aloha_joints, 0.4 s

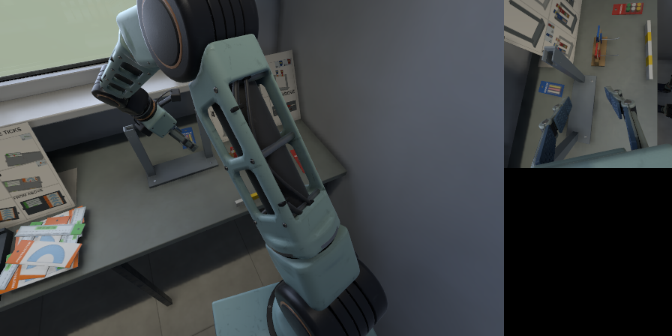R joints -21 38 13 90 -43 57 -61, 585 178 205, 30 -35 -89, -87 -49 -10, 75. Torso joints 420. Base. Camera -6 115 731, 61 -17 -77, -26 -96 0
[-0.367, 0.668, 0.231, 1.565, -0.758, 0.987, -1.061, 0.54, 0.420, 0.000, 0.000, 0.000]

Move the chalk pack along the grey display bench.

[-0.378, 0.739, 0.205, 1.577, -0.945, 0.819, -1.186, 0.54, 0.420, 0.000, 0.000, 0.000]
